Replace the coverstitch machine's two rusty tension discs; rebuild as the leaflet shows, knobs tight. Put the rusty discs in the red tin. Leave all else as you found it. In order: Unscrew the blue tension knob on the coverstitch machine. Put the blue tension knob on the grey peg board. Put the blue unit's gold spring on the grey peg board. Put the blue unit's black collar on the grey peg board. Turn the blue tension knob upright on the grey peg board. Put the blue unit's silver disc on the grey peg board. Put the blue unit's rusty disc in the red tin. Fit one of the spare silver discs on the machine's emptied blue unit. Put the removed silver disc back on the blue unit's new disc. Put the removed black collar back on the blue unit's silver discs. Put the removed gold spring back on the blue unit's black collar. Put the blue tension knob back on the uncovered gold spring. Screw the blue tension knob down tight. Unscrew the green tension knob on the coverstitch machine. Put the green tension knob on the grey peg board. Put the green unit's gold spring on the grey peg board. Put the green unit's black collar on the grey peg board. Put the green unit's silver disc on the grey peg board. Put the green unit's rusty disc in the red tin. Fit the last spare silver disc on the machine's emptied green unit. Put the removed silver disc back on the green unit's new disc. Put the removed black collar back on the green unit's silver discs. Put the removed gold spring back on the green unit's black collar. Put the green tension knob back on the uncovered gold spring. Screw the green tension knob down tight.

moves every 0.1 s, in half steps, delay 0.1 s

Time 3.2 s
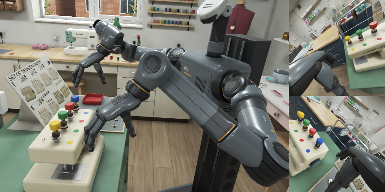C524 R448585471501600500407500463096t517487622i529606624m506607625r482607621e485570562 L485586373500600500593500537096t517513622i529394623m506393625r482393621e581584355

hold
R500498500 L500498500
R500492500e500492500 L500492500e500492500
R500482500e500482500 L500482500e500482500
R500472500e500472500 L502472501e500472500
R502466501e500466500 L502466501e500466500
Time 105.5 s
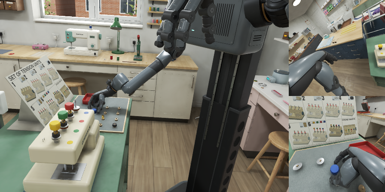C524 R440644522478581445416513553025t516517623i526574625m506544569r487541561e545559557 L523515347500600500577500563096t517513622i529394623m506393625r482393621e620513358

Rr500500504
Rr500500503
Rm500500501
hold
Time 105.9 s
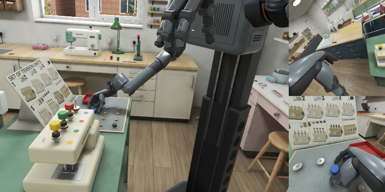C524 R440644522478581445416513553026t516517623i526575625m506544574r487540567e545559557 L523515347500600500577500563096t517513622i529394623m506393625r482393621e620513358

R500498500
R500486500506500499500
R498470499512500496500
R498460496517496493500e480470540
R499458494520492492500e468464546
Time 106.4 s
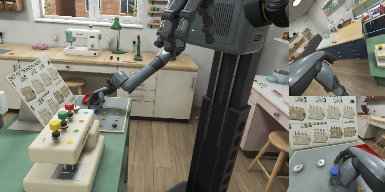C524 R440639521481585451416511553026t516517623i526575625m506544574r487540567e544555562 L523515347500600500577500563096t517513622i529394623m506393625r482393621e620513358

R500466490522484493500
R500480486522476493500
R500486486519472494500
R501486484518472495500
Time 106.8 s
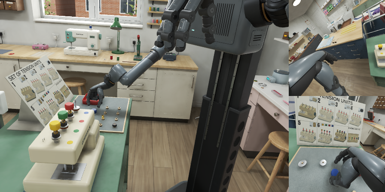C524 R441634519493593465408508538026t516517623i526575625m506544574r487540567e536548569 L523515347500600500577500563096t517513622i529394623m506393625r482393621e620513358

R501486484519472497500
R501486484521472498500
R501486484520472499500
R501486484520472499500
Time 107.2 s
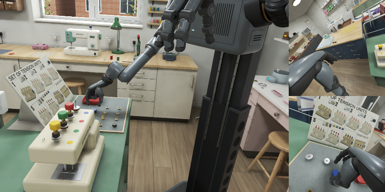C524 R441631516500597477403505522026t516517623i526575625m506544574r487540567e528543573 L523515347500600500577500563096t517513622i529394623m506393625r482393621e620513358

R503486482522472500500e462472510
R503488482520472502500
R504488483519472504500
R504488483518474503500
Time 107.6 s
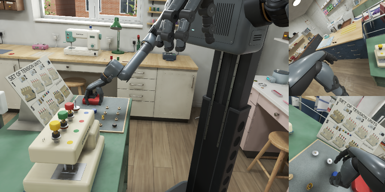C524 R442629513501600492400501502026t516517623i526575625m506544574r487540567e522538574 L523515347500600500577500563096t517513622i529394623m506393625r482393621e620513358

R502490487513480502500
R503496492509486501500
hold
R501498498502498501500
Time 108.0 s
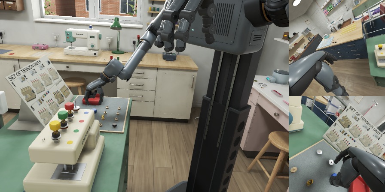C524 R443628512500600500400500491026t516517623i526575625m506544574r487540567e519536575 L523515347500600500577500563096t517513622i529394623m506393625r482393621e620513358

hold
hold
hold
Rt500497501i500505501m500500505
Rt500488502i501512502m500502521
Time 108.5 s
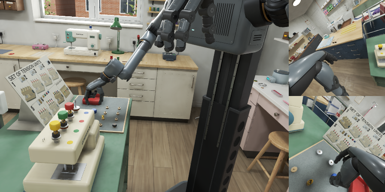C524 R443627512500600500400500491027t516516624i526576625m506544576r487540567e519537575 L523515347500600500577500563096t517513622i529394623m506393625r482393621e620513358

Rt500478500i502523500m500523541
Rt501476498i502523498m500555543
Rt501481497m500554528
Ri501509498m500537510
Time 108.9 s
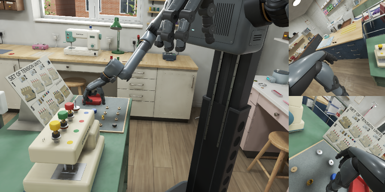C524 R443627512500600500400500491087t517491623i529602625m506588625r487540567e519537575 L523515347500600500577500563096t517513622i529394623m506393625r482393621e620513358

Rm500519500
Rm500509499
hold
hold
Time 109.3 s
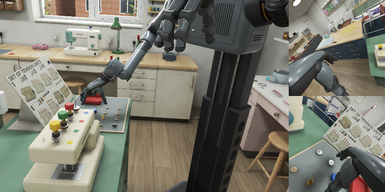C524 R443627512500600500400500491096t517487622i529606624m506607625r487540567e519537575 L523515347500600500577500563096t517513622i529394623m506393625r482393621e620513358

R501484498
R500466493t500509502i500498501m500497500
R499446477500496500500t500514502i499492501m500492500
R498430457500494500500t500517501i499489501m500488500e473468508
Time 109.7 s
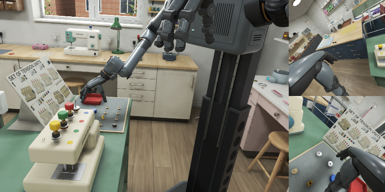C524 R443621510500600500401500490092t517495624i529603625m506604625r487540567e518533576 L523515347500600500577500563096t517513622i529394623m506393625r482393621e620513358

R499426436500492500500t500512500i499488500m500488500e462476498
R497428420499492502500t500510500i499489500m500488500e460490487
R496430414499490502500t499512500i499488500m500488500
R499430414500490500500i499488500m500488500
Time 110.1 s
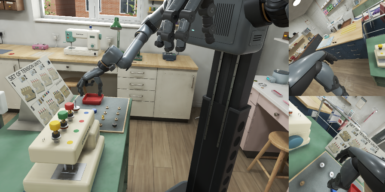C524 R442605494499600499401499483061t517510624i527587625m506588625r487540567e510530574 L523515347500600500577500563096t517513622i529394623m506393625r482393621e620513358

R498430416500490500500t500510500i499489500m500488500
R498430416499490502500t500503500i499489500m500488500
R498430416499490502500t500502500i500495500m500495500
R499430414500492500500t500502500i500496500m500495500
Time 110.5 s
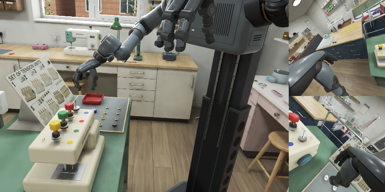C524 R442589474498600499403498476040t517518624i526574625m506575625r487540567e500533566 L523515347500600500577500563096t517513622i529394623m506393625r482393621e620513358

R500436410500492500500t500503500i500498500
R500444405499492502500t500500499i500499500m500499500e450518431
R499462400499494502500t500504499i500497499m500497499r500500499e452522418
R500480398t500502500i500499500m500499500r500500499
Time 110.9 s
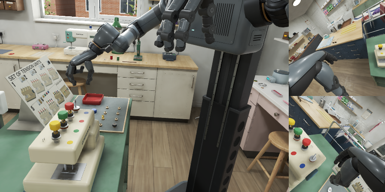C524 R441578453497600499404497471034t517521623i526571624m506572624r487540566e490537551 L523515347500600500577500563096t517513622i529394623m506393625r482393621e620513358

R503500402500498500500t500503500i500498500m500498500
R504516417t500506500i500497500m500497500r500500498
R501528450t500500501i500501500m500501500r500500501
R501532481t500499500
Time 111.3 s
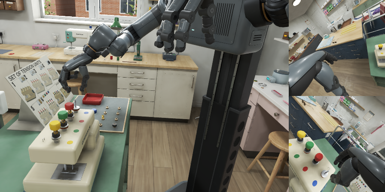C524 R442581438497600500404497470028t517525623i526570624m506570624r487540565e486543535 L523515347500600500577500563096t517513622i529394623m506393625r482393621e620513358

R501522498t500497500
L499498504
hold
L501500498
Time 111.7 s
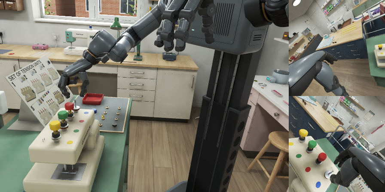C524 R442584438497600499405497470034t517522623i526572625m506572625r487540567e486544535 L523515348500600500577500563096t517513622i529394623m506393625r482393621e620513358

hold
hold
hold
hold
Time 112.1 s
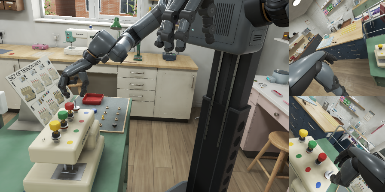C524 R442584438497600499405497470034t517522623i526572625m506572625r487540567e486544535 L523515347500600500578500563096t517513622i529394623m506393625r482393621e620513358

hold
R500512500
R501528498
R501546498
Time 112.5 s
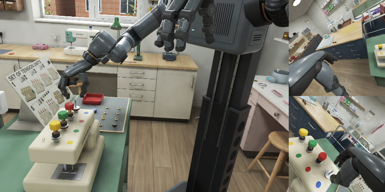C524 R442587438497600499405497470034t517522623i526572625m506572625r487540567e487545535 L523515347500600500577500563096t517513622i529394623m506393625r482393621e620513358

R500556500e508510499
R500554500
R500544500
R500532500
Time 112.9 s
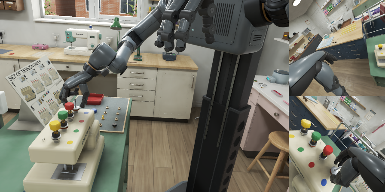C524 R442599438497600499405497470034t517522623i526572625m506572625r487540567e489547534 L523515347500600500577500563096t517513622i529394623m506393625r482393621e620513358

R502522501 L500500500
hold
R502508501
hold
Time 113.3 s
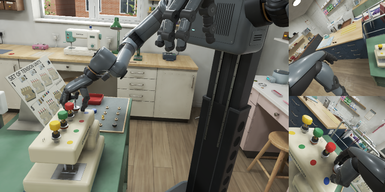C524 R442600438497600499405497470033t516523623i526572625m506572625r487540567e490547534 L523515348500600500577500563096t517513622i529394623m506393625r482393621e620513358

hold
R500500500
R500494500t501498501
R498488499
R500484500t500499500
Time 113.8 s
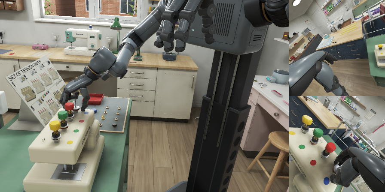C524 R442599438497600499404497470035t517521624i526572625m506572625r487540567e489547534 L523515347500600500577500563096t517513622i529394623m506393625r482393621e620513358

Rt500501500
R502496501
hold
Rt500506500i500495500m500495500
hold
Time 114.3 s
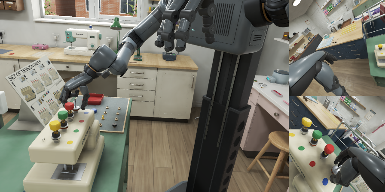C524 R442598438497600499405497470034t517522624i526572625m506572625r487540567e489547534 L523515347500600500577500563096t517513622i529394623m506393625r482393621e620513358

Rt500505500i500495500m500495500
Rt500505500i500495500m500495500
Ri500495500m500495500
Rt499500500i500499500m500495500
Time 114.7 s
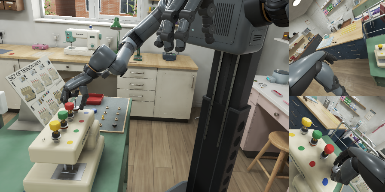C524 R442598438497600499404497470022t517527624i525566625m506566625r487540567e489547534 L523515347500600500577500563096t517513622i529394623m506393625r482393621e620513358

Rt500504498i500498499m500499499
Rt500509498i500497499m500499499r500500497
Rt501508498
Rt501506499r500500497
